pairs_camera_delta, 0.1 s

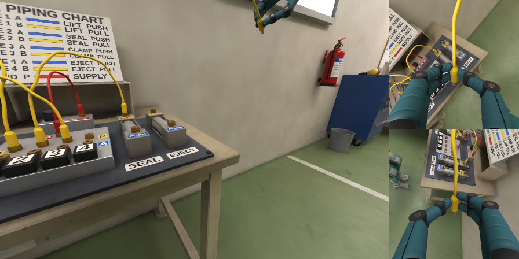R 199 -317 451, -68 71 18, -50 -63 59, 8, tips 0 -12 145, 12 13 146, -12 14 147. L -48 -215 150, -9 45 89, 87 47 -14, 8, tips 0 14 145, 12 -11 146, -12 -12 147. Base. Head -25 20. Camera 196, 0 -94 -34

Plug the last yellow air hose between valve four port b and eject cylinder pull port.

R: position x=-1 y=+0 z=+0 rotation rx=+0.0 ry=+0.0 rz=-0.1 grip=-8 thumb thumb_x=+0 thumb_y=+20 thumb_z=-10 index index_x=+0 index_y=-15 index_z=-7 middle middle_x=+0 middle_y=-17 middle_z=-7 | L: position x=-1 y=+0 z=+0 rotation rx=+0.0 ry=+0.1 rz=-0.1 grip=-8 thumb thumb_x=+0 thumb_y=-19 thumb_z=-9 index index_x=+0 index_y=+15 index_z=-7 middle middle_x=+0 middle_y=+17 middle_z=-7 | base forward=-10 left=-10 turn_left=-1.6 | head pan=+0.0 tilt=-0.1
